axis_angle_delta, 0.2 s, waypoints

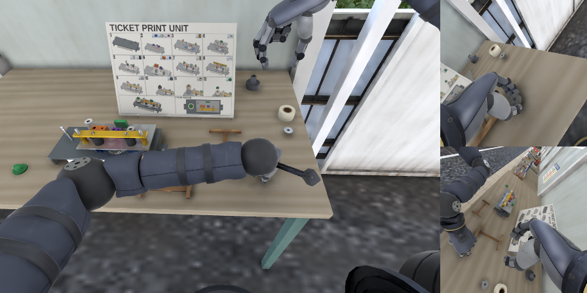R 518 -258 1143, 0 0 -100, 34 94 0, 45, tips 15 17 124, 23 76 125, 7 76 125, -10 41 66, -21 39 60. L 406 -231 866, 0 0 -100, -77 64 1, 22, tips 15 -28 124, 24 -64 125, 6 -65 125, -10 -41 63, -21 -39 56. Base. Head -14 50. Camera 120 -30 1378, 63 -15 -77, -24 -97 -1

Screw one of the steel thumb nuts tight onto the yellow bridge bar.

right position: 0.0 0.0 0.0; gripper: 4.5; thumb: 0.0 0.1 0.0; index: 0.0 0.0 0.0; middle: 0.0 0.0 0.0; ring: 0.0 0.0 0.0; little: 0.0 0.0 0.0
left position: 0.0 0.0 0.7; gripper: 0.7; thumb: 0.1 -1.7 -0.5; index: -0.2 0.9 -0.2; middle: 0.0 0.8 -0.3; ring: 0.0 0.0 -0.2; little: 0.1 0.0 -0.1
base: 0.0 0.0 0.0
head: 0.2 0.0
